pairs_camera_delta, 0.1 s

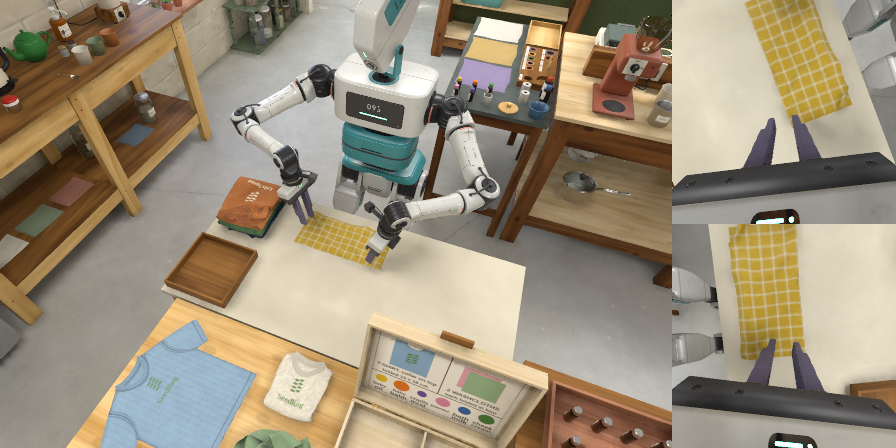R -102 -23 1486, 21 71 67, -59 64 -49, 30. L 120 102 1381, -18 49 85, 59 -64 50, 30. Base. Camera 2018, 0 -64 -76

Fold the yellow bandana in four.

R: position x=+4 y=-3 z=+3 rotation rx=+0.0 ry=+1.0 rz=+1.1 grip=+16 | L: position x=-4 y=+0 z=+0 rotation rx=+0.0 ry=+1.0 rz=+1.1 grip=+16
